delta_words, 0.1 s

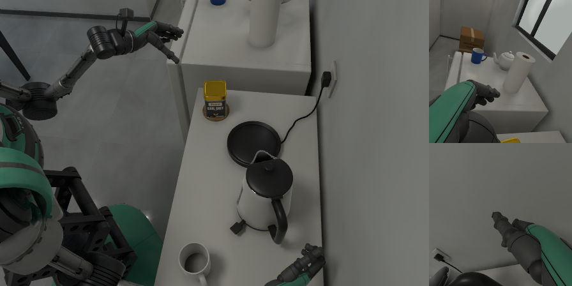R 155 769 222, 11 13 99, 99 1 -11, 0, tips 65 95 80, 23 81 105, 5 84 111, -14 79 106, -32 68 91. L -132 620 749, 82 58 -2, -3 1 -100, 96, tips 15 13 123, 21 -106 124, 4 -106 125, -13 -107 122, -27 -101 104. Camera 927, -3 84 55, 100 4 0

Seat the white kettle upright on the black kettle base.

R left 5 down 4 away 27 tipaway 0t499501499i500500500r500500500l500500500 L right 0t500500500i500500500m500500500r500500500l500496498
